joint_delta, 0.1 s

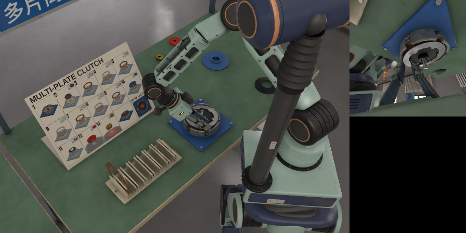R joints -40 56 42 103 -46 84 -1, 216 287 74, 11 -64 -76, 95 29 -11, 20. Torso joints 349. Base. Camera -616 339 1130, 63 4 -78, 7 -100 0

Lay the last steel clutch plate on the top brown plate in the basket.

R499501498502497494504510 B500500500
